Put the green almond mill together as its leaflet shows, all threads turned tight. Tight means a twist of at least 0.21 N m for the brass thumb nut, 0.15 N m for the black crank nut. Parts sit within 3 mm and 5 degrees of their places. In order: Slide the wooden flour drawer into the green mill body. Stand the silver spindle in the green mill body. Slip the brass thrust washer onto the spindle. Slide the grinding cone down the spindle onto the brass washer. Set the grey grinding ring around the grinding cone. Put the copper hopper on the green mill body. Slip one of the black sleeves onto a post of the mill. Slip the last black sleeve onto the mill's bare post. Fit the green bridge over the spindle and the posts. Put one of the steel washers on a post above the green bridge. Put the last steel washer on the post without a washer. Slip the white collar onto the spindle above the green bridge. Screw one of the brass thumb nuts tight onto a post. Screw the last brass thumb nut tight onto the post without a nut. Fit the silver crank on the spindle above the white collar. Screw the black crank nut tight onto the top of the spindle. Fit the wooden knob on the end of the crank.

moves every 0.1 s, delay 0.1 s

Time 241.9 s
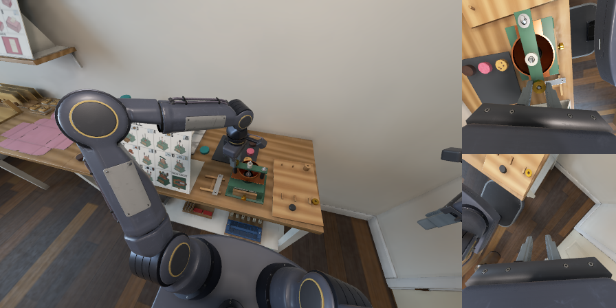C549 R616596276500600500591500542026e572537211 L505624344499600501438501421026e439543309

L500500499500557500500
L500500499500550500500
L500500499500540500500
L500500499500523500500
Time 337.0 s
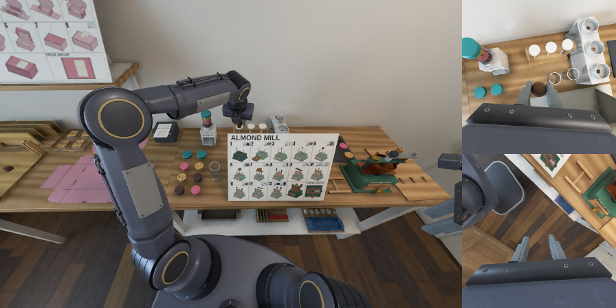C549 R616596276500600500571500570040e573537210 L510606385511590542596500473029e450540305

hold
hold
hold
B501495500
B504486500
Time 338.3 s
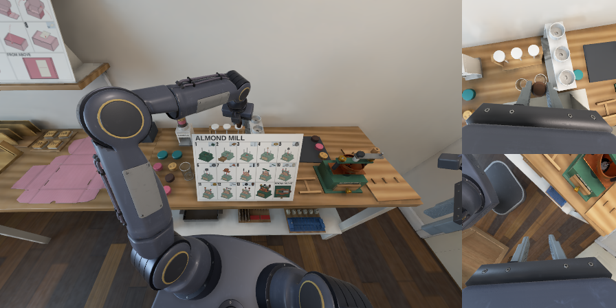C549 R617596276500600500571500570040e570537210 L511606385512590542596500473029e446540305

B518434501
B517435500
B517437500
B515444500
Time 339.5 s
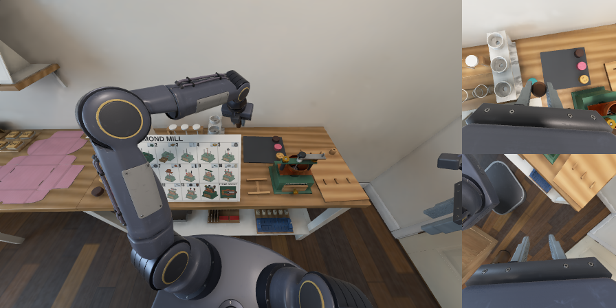C549 R616596276500600500571500570040e573537210 L510606385511590542596500473029e449539305

hold
hold
hold
hold
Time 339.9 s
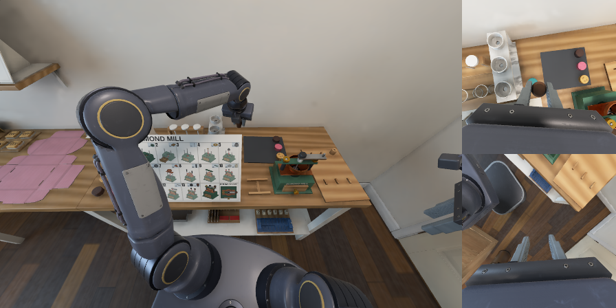C549 R616596276500600500571500570040e573537210 L510606385511590542596501473029e449540305

L509497495500501500500
L520496490500503500500
L535496484500505500500
L546498479500507500500
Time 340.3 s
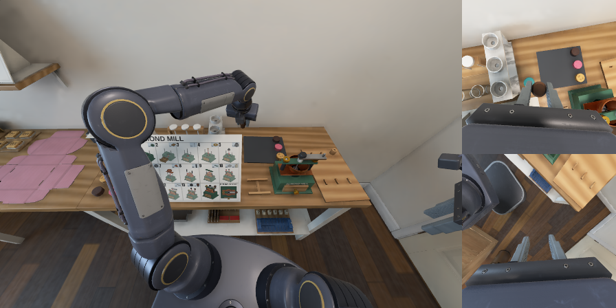C549 R616596276500600500571500570040e573537210 L516605382512590542596501470029e451540305

L553499476500509500500
L555498475500511500500
L557498474500512499500
L557498475500512499500
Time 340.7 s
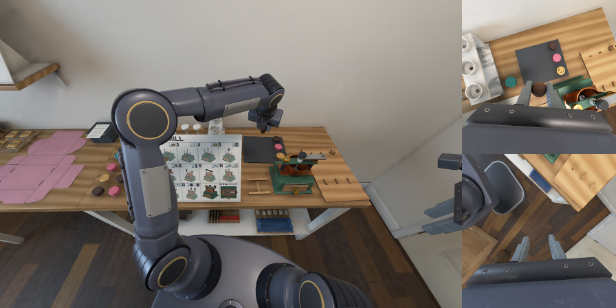C549 R616596276500600500571500570040e573537210 L535605373517590540591501460029e461541307

L556499475500512499500
L555499475501512500500
L555499474501512500500
L556498474500512499500
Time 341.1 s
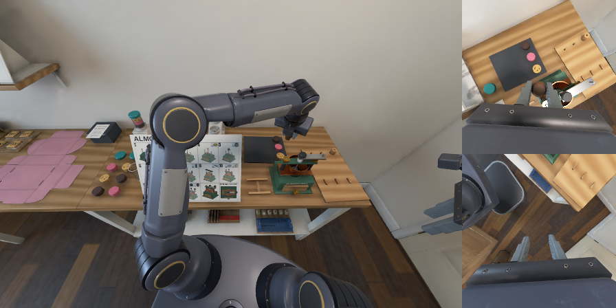C549 R616596276500600500571500570040e573537210 L562605361524590536582501443029e474544309

L555498475500511499500
L551500477500509499500
L546503478500508499500
L536506483500506500500
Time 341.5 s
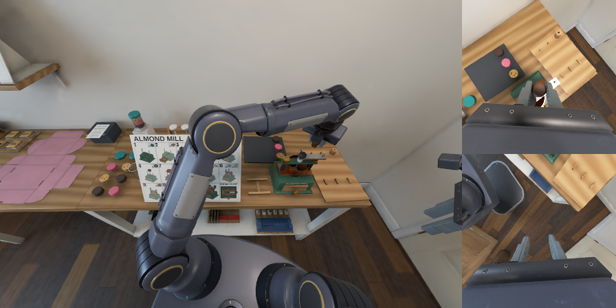C549 R616596276500600500571500570040e573537210 L584605351530590532573500431029e490550308

L523509489
L511510494
L502506498
Le499502504
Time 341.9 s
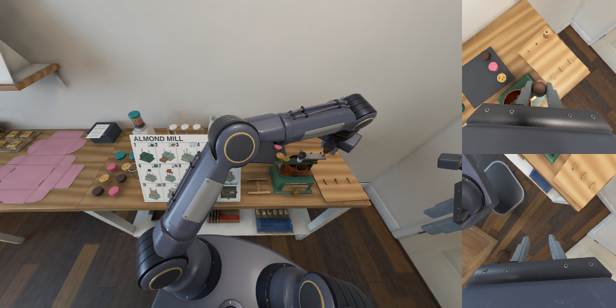C549 R616596276500600500571500570040e573537210 L593609347531590530570500428029e500556307

hold
hold
L499499499
L499499499
hold
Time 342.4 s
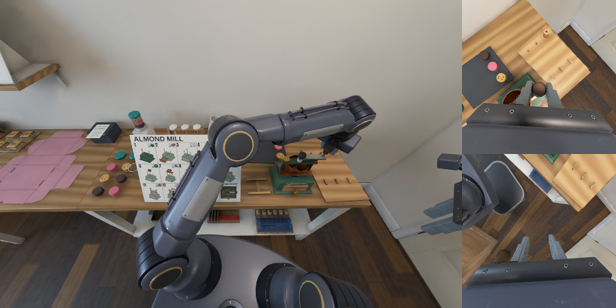C549 R616596276500600500571500570040e573537210 L593609347531590530570500428029e499556308

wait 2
L499502500
L499505501
L498507501
L498507500
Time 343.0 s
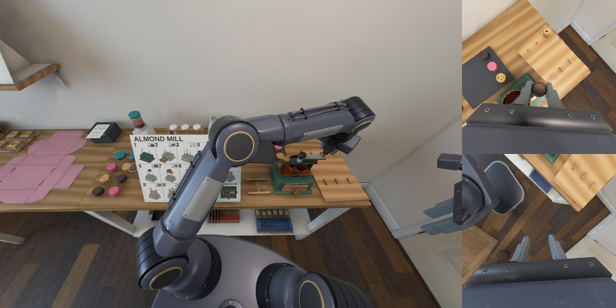C549 R616596276500600500571500570040e573537210 L593610347531590530570500428029e500557308

L499508499
L499510499
L499507499
hold
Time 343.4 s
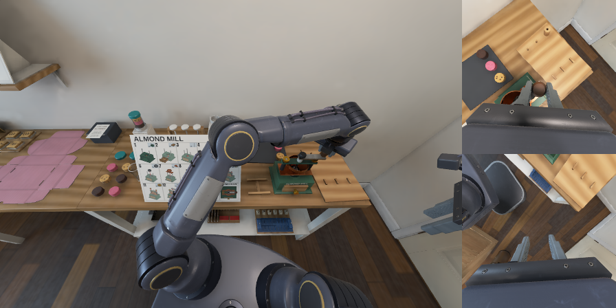C549 R616596276500600500571500570040e573537210 L593614347531590530570500428029e500557309

hold
L499503499
L499506499
L498509499
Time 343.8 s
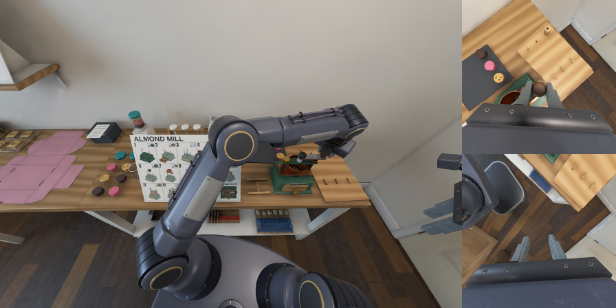C549 R616596276500600500571500570040e573537210 L593615347531590531570500429029e500557309

L498512499500501500500
L498512500
hold
hold
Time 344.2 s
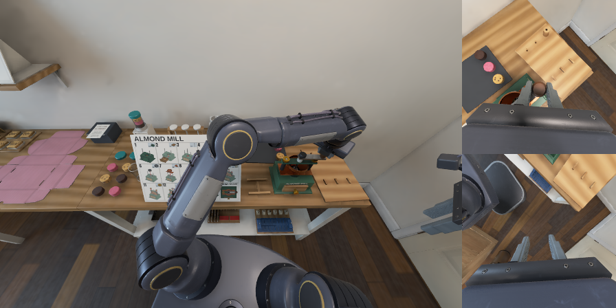C549 R616596276500600500571500570040e573537211 L594616347533589531569500428029e499557309

hold
L498508500499500502508
L498505500
L498502500
L498500499
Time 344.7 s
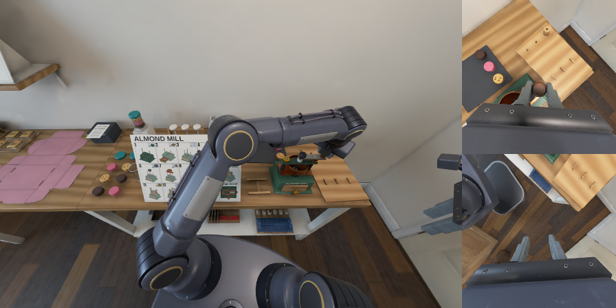C549 R616596276500600500571500570040e573537211 L593616347532590531569500428029e499557309

L498497499
L498495499500500500500
hold
L499496499500500500508
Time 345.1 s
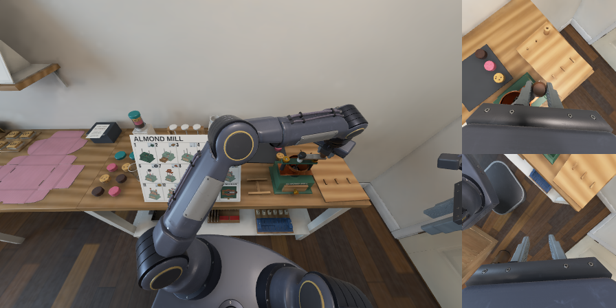C549 R616596276500600500571500570040e573537210 L593615347531590530569500428029e499557309

hold
hold
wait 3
L499500499500500499490
L499501499500500499511
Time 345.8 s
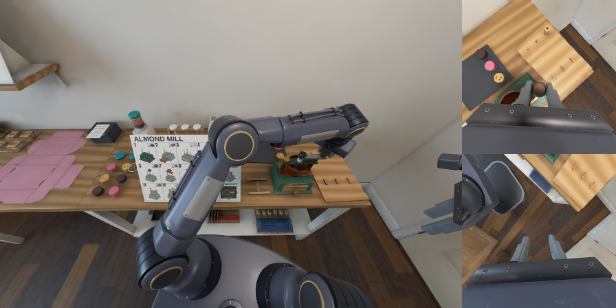C549 R616596276500600500571500570040e573537210 L593615347531590530570500428029e500557309

hold
L499499500
hold
hold
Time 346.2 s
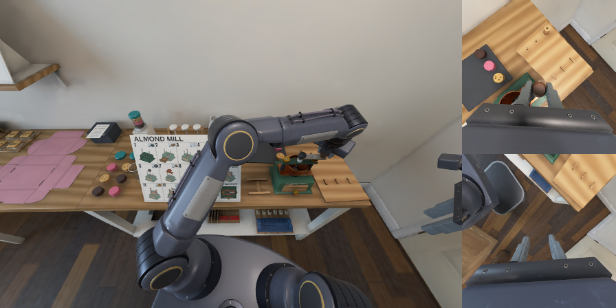C549 R616596276500600500571500570040e573537210 L593615347531590530570500428029e499557309

hold
hold
hold
L498487499
L498474499
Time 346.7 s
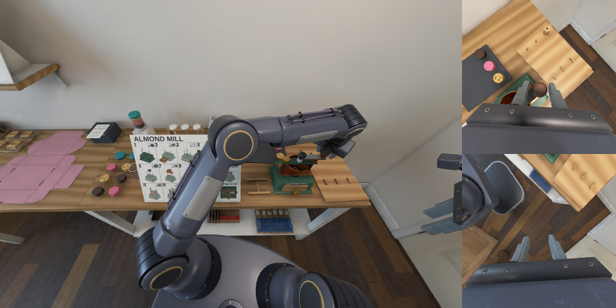C549 R616596276500600500571500570040e573537210 L593615347532590530570500428040e499557309

L496462497
L493459496
L484464493
L473474490
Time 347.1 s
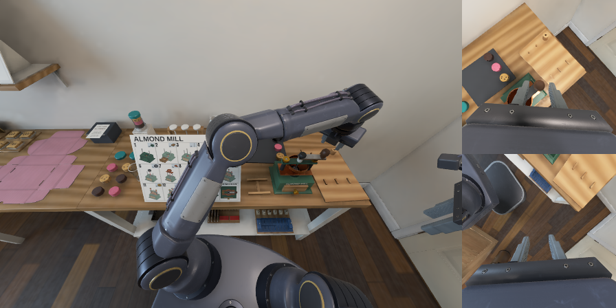C549 R616596276500600500571500570040e573537210 L592602347532590530570500428040e498555307

L460485486
L453494483
L451499481
L457501483
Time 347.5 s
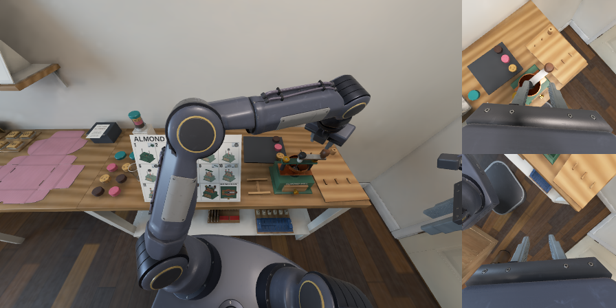C549 R616596276500600500571500570040e573537210 L577595342532590531569500428040e483544304

L467501487
L478501491
L488500495
hold
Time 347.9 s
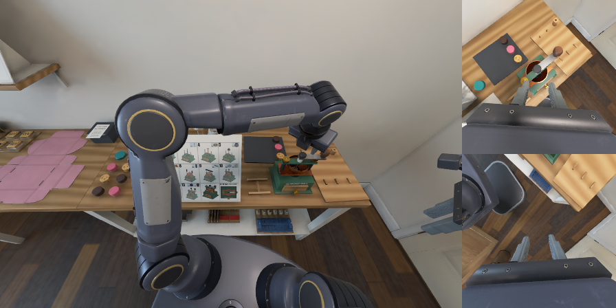C549 R616596276500600500571500570040e573537210 L564595337532590531569500428040e469538300

L499499499
hold
hold
hold
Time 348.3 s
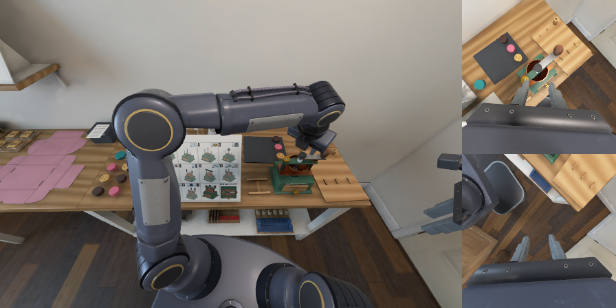C549 R616596276500600500571500570040e573537210 L563595336532590530569500428040e468538300

hold
hold
hold
hold
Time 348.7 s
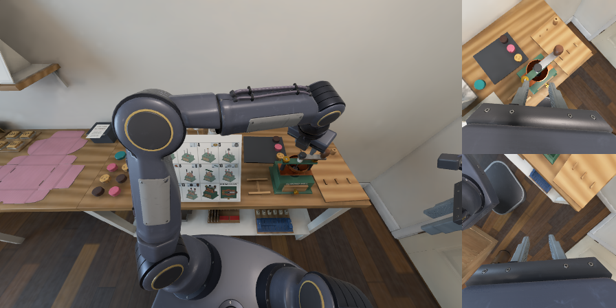C549 R616596276500600500571500570040e573537210 L563595336532590530569500428040e468538300

hold
hold
hold
hold
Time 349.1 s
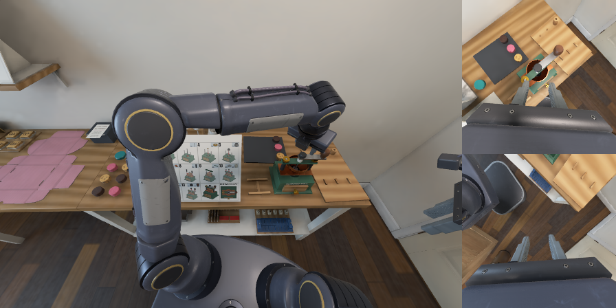C549 R616596276500600500571500570040e573537210 L563595336532590530569500428040e468538300

done
